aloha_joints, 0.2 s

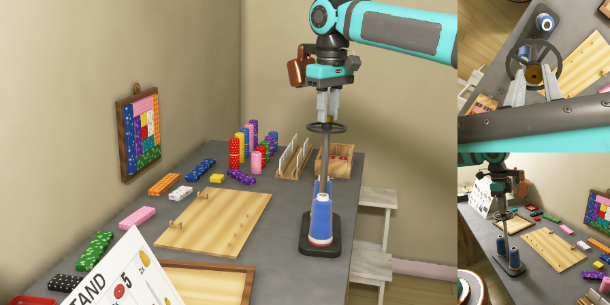R joints 21 -15 99 0 96 -1, 460 -155 309, 0 0 -100, 34 94 0, 25. Base. Camera 30 867 572, 54 -78 -31, -82 -57 0
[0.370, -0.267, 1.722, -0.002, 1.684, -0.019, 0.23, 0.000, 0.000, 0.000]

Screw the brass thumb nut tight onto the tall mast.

[0.369, -0.267, 1.722, -0.004, 1.682, 0.571, 0.18, 0.000, 0.000, 0.000]
